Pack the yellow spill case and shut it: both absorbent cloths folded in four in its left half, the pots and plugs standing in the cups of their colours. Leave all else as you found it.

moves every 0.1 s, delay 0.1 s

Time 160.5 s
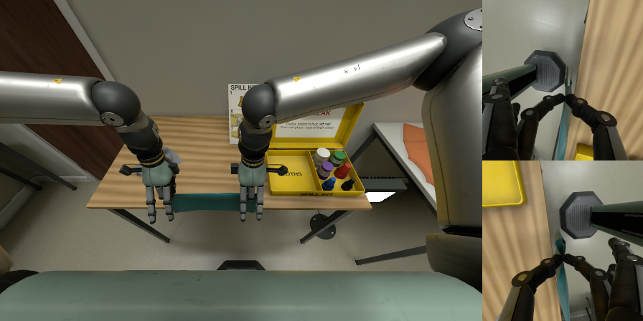C553 R508621312500599485500485401000t500491644i523578645m500508647r477583643e577524319 L444619312500599485500515599000t500514645i523411640m500496647r477422645e380523295 E500552

R501512499 L500512499
R501522500 L500522500501501500500e504509508
R501530501 L500529502e505511510
R501531506 L500531507
R502528514 L500527514
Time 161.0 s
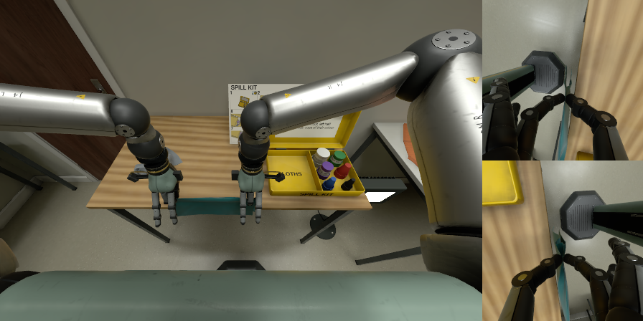C553 R508632313500599485500485401000t500491644i523578645m500508647r477583643e576530321 L443630313500599485500515599000t500514645i523411640m500496647r477422645e382527298 E500552

R502522523500500500500 L500522522500500500500
R501518529499500500500 L500518529
R501515532e490508503 L500515533499500500500
R501515533499500500500e488507503 L500514534
R501515535 L500514534499500500500
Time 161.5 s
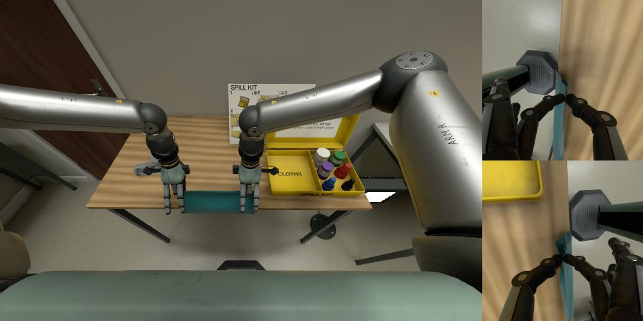C553 R508644330500599483500483401000t500491644i523578645m500508647r477583643e571538323 L443642330500599483501517599000t500514645i523411640m500496647r477422645e389535307 E500552

R501514534499500500500 L500514534
R501514534498500500500 L500514535499500501500
R501514534498500500500 L500513534498500501500e529508519
R501513535498501500500 L501513535497500500500
R501513534497501500500 L501512535497500500500
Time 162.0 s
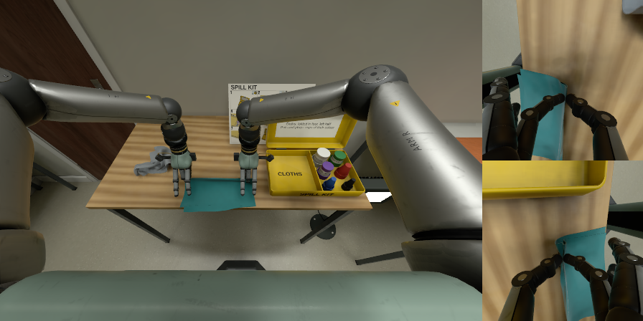C553 R508652349500598479500479402000t500491644i523578645m500508647r477583643e560544325 L443650349500598479501521598000t500514645i523411640m500496647r477422645e403540316 E500552

R502513533497500500500 L500512534497500500500e532521517
R501512530497500500500 L499511531498500500500e533524514
R501509522498500500500 L499509522498500501500
R501505513r500505497 L500505514m500519490
R502500506t500507496i500506497m500487493 L501500506t500491496i500497497m500511493r500494497
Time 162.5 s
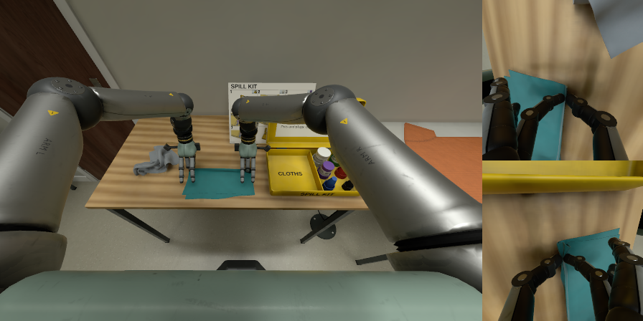C553 R508657364500596473500473404000t500491644i523578645m500508647r477584643e544552324 L444655364500596473501527596000t500514645i523411640m500496647r477422645e418548322 E500552

Rt500496499i500514492m500501498r500510493 Lt500501499i500495497m500496498r500483490
R501499498500500500500t500489501i500521487m500511500r500513490 Lt500507500i500488491m500485500r500483490
R501500498t500487501i500515491m500513500r500512491 Lt500509501m500484501r500487491
Ri500510493 Lt500508501i500491493m500486501r500488491
Rt500495500i500506495m500505500 Li500495495m500494501
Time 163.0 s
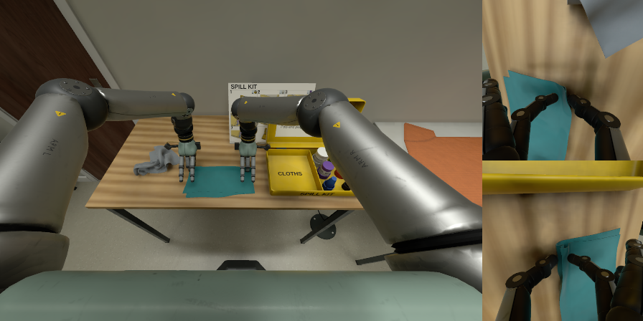C553 R508657365500596473500473404018t500482645i523598633m500517646r477594636e543553324 L443655365499596474500526596018t500519645i523401632m500483646r477405635e418548323 E500552

Rt500497500 Lt500502500m500498500
R501499499t500496500m500502500r500504497 L501499499t500502500i500497498m500499500
R501498503502500500500t500492500i500504496m500505500r500504496 L501498503502500500500t500505500m500496500
R501497507504500500500t500491500m500506500 L501497508504500500500t500506500m500494500
R501493509507500500500r500503497 L501492511507500500500i500499499m500495500
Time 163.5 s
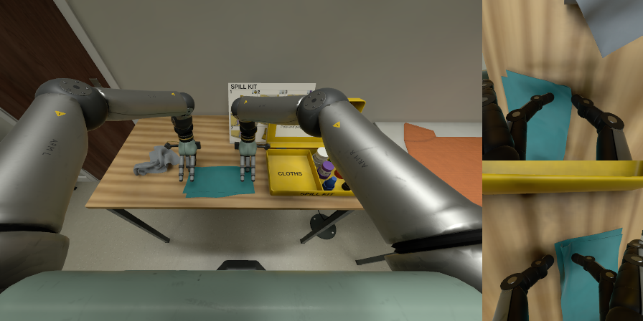C553 R508657366500597475500475403030t500475645i523599632m500523646r477600632e543553324 L443655366499597476500524597029t500524645i523398630m500478647r477398629e418548323 E500552

R502488509509500500500t500498500 L501487510509500500500
R502478506510500500500 L501478505510500500500
R501470501511500500500r500501499e526480502 L501472500511500500500
R501469497511500501500e527478500 L501470497511500499500
R501474495509500501500e521481499 L501474494509500500500
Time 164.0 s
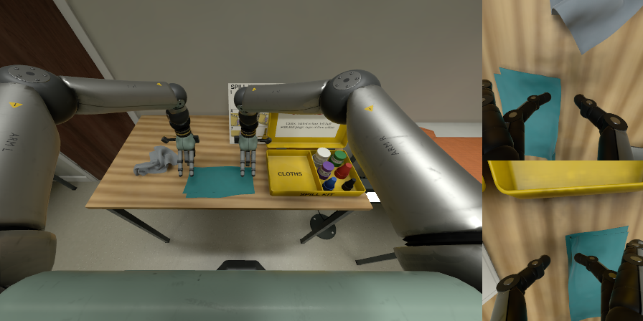C553 R508647370500600493500493400037t500471645i523599632m500526646r477602629e553545324 L443645370500600493501507600036t500528645i523398629m500474647r477398629e409541319 E500552

R500485496505500500500 L501485496505500500500
R501495499 L501495499
R501501499
hold
R500499498500501500500
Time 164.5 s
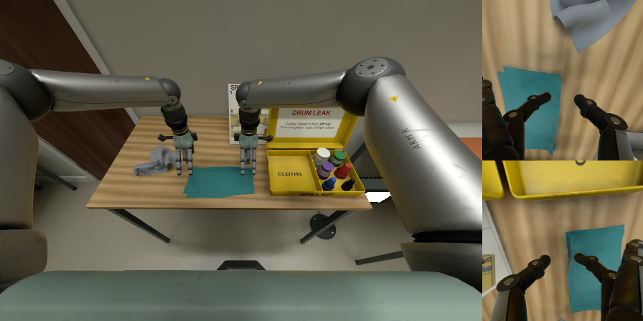C553 R508643369500600499500499400037t500472645i523599632m500526646r477602629e559540324 L443641369500600500501500600036t500528645i523398629m500474647r477398629e403536315 E500552

R499499495501504500500 L503499497500504500500
R496499492502508501500 L507499497499508500500
R491501489502515501500 L512500498499515500500
R486502485503521501500 L516501498498521500500
R482502480504526501500 L520502497498526500500
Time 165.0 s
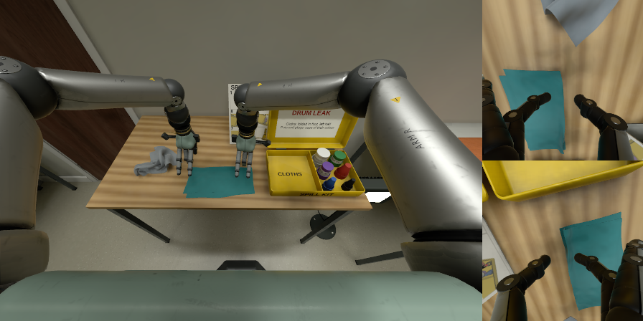C553 R504643365500600503478503402037t500472645i523599632m500526646r477602629e560542325 L448641369500600498522502598036t500528645i523398629m500474647r477398629e407536317 E500552

R480502478504530502500 L523502496498530500500
R479502477504531503500 L523502496497531499500e523503509
R478502477505532503500 L524502496497532499500e523507509
R478503477505532503500 L524503496497532499500
R478503476504532505500e486508500 L524503496497532498500
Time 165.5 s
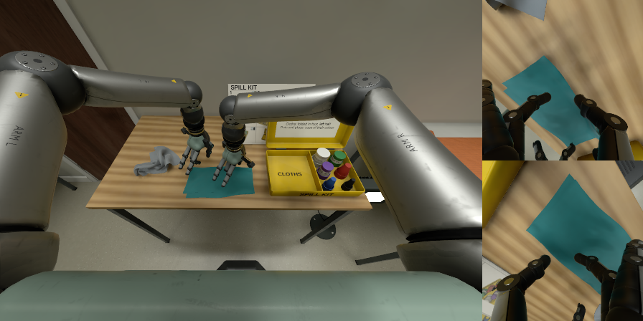C553 R493645355499599511432508427037t500472645i523599632m500526646r477602629e559546325 L459643367498600493569506572036t500528645i523398629m500474647r477398629e416536321 E500552

R479502477504531505500e483499499 L523502496497531497500
R478502477505532506500e481502499 L523502496497531497500e523506506
R479503477504531506500e481503499 L522503496497530497500e523509506
R480506478503529506500e480502498 L522506497497529497500
R484510482503524506500e481507498 L518510497498524498500e522509504
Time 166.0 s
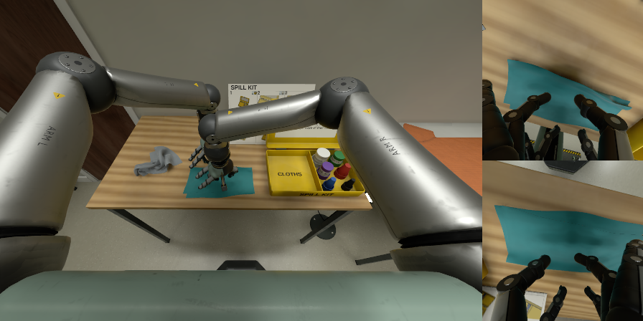C553 R480648342499598521401503483037t500472645i523599632m500526646r477602629e547549325 L473646366498599487599504516036t500528645i523398629m500474647r477398629e431538324 E500552

R488514487503518504500 L514514497499518498500e515517504
R493517491502511503500 L509517497499511499500e511518503
R496517496501506502500 L504517499500505499500
R500515497 L501514499500502500500
R501509499 L501509499500501500500
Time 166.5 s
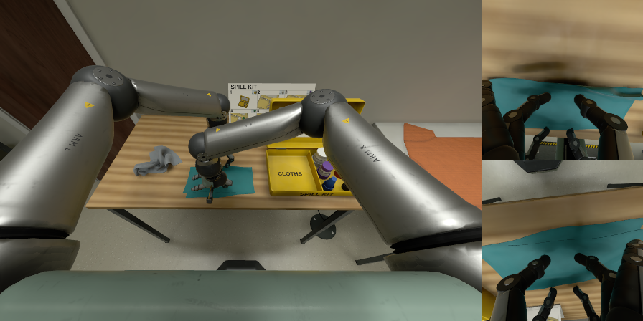C553 R476656338499597524400498503037t500472645i523599632m500526646r477602629e542555324 L477654365497599486600502497036t500528645i523398629m500474647r477398629e436544325 E500552

R501504499 L501504498
hold
hold
L500499499
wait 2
R502502499 L500502500
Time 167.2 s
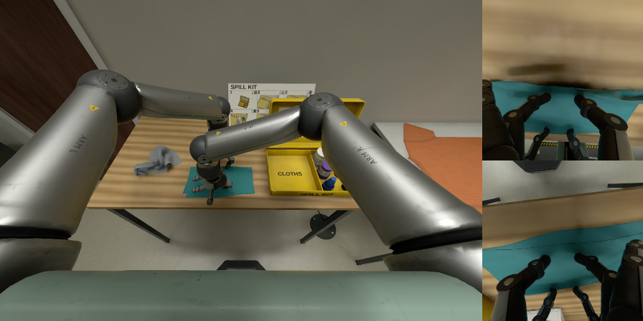C553 R476657338499597524400498503037t500472645i523599632m500526646r477602629e542555324 L477655365497599486600502497036t500528645i523398629m500474647r477398629e436545325 E500552

R503507500 L499508501
R503509501 L499509501
R502506501 L500507500
R501504501i500504497m500499500 L500504499
Rt500503500i500502498m500493499r500498502 L500504499
